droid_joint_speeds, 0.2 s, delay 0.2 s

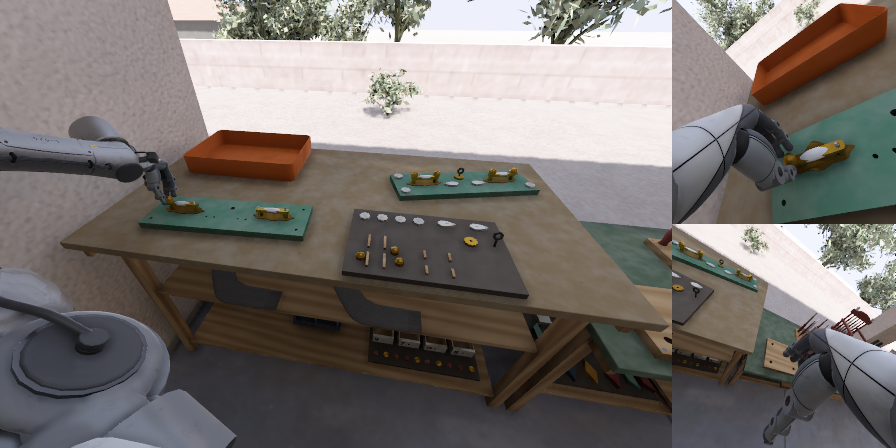R joints 15 136 -14 127 109 -36 36, 501 -450 255, 0 0 -100, 100 0 0, 104, tips 9 -10 133, 25 112 135, 7 113 135, -11 113 131. L joints 54 116 -85 99 79 -30 49, 452 783 68, -1 0 -100, -82 -58 1, 21, tips 16 -32 134, 26 -69 135, 6 -69 135, -11 -46 63. Torso joints 574. Base. Head 29 39. Camera 127 43 484, 68 38 -63, 49 -87 0

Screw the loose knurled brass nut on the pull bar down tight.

[0.00, 0.00, 0.00, 0.00, 0.00, 0.00, 0.00, 0.00, 0.000, 0.000, 0.000, 0.000, 0.000, 0.000, 0.000, 0.000, 0.000, 0.000, 0.000, 0.000, 0.07, -0.35, 0.26, -0.04, -0.12, -1.55, 1.66, 0.80, 0.000, 0.000, 0.000, -0.005, 0.001, 0.000, 0.000, 0.000, 0.000, 0.000, 0.008, 0.011, 0.000, 0.000, 0.000, 0.00, 0.00, 0.00]
